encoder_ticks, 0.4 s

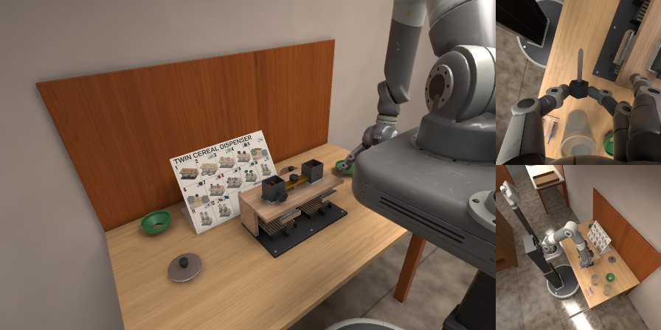R joints 38 40 -6 128 19 30 -93, 330 -214 192, -6 23 -97, 96 28 1, 29, tips 0 -27 175, 30 99 175, 0 25 177, -30 95 176. Torso joints 920. Base. Camera -93 524 678, 76 -44 -48, -54 -84 -8
2483,2503,1975,3508,2268,2390,984,29,0,-27,175,30,99,175,0,25,177,-30,95,176,920,0,0,2048

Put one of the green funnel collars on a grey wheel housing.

2249,2446,1844,3557,2354,2353,1342,14,0,-10,169,30,99,175,0,-2,167,-30,95,176,920,0,0,2048
